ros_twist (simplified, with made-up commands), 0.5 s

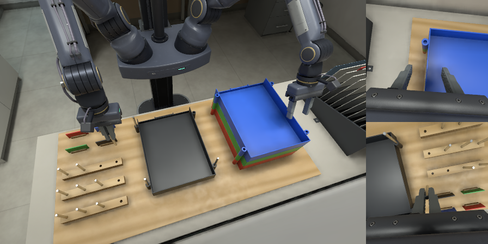R 521 -283 189, 18 -2 -98, -10 -100 0, 6. L 599 392 171, 42 0 -91, 1 -100 0, 60. Base. Camera 861 -148 749, -50 17 -85, 28 96 3

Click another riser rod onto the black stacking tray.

right_twist: {linear: {x: -0.069, y: 0.228, z: -0.003}, angular: {x: 0.00, y: 0.01, z: 0.40}}
right_gripper: {position: 0.000}
left_twist: {linear: {x: 0.000, y: 0.001, z: 0.000}, angular: {x: 0.00, y: 0.00, z: 0.00}}
left_gripper: {position: 0.060}
cmd_vel: {linear: {x: 0.000, y: 0.000}, angular: {z: 0.000}}
